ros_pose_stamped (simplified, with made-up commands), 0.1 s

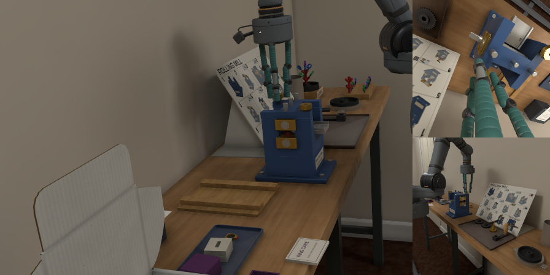R 489 54 202, -1 1 -100, -93 36 1, 35. Base. Camera 82 1393 511, 41 -87 -28, -91 -39 -12
pose: {position: {x: 0.4891, y: 0.0545, z: 0.2015}, orientation: {x: 0.567, y: -0.824, z: -0.005, w: 0.002}}
gripper: {position: 0.0350}
base: {forward: 0.0000, left: 0.0000, turn_left: 0.000}

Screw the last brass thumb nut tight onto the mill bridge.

pose: {position: {x: 0.4891, y: 0.0545, z: 0.2015}, orientation: {x: 0.744, y: -0.668, z: -0.004, w: 0.003}}
